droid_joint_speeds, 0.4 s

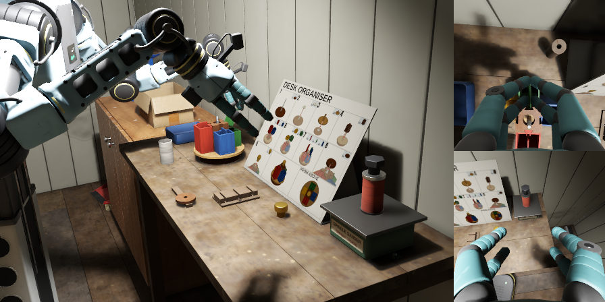R joints -16 61 29 132 62 -74 108, 472 -358 329, 68 10 -73, 15 -99 0, 69, tips 19 -42 131, 19 43 131, -19 42 131, -19 -42 131. L joints 24 23 -7 93 19 -98 115, 550 332 159, 28 9 -96, 32 -95 0, 0, tips 18 8 131, 19 -5 131, -19 -7 132, -19 9 131. Torso joints 851. Base. Camera 319 -1172 567, 12 93 -34, 99 -15 -5

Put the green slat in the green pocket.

[0.00, 0.00, 0.00, 0.00, 0.00, 0.00, 0.00, 0.38, 0.000, 0.000, 0.000, 0.000, 0.000, 0.000, 0.000, 0.000, 0.000, 0.000, 0.000, 0.000, 0.02, -0.01, 0.00, -0.02, 0.03, -0.13, -0.01, 1.00, 0.000, 0.004, -0.001, 0.000, 0.000, 0.000, 0.000, 0.000, 0.000, 0.000, 0.000, 0.000, 0.000, 0.000, 0.000, 0.000]
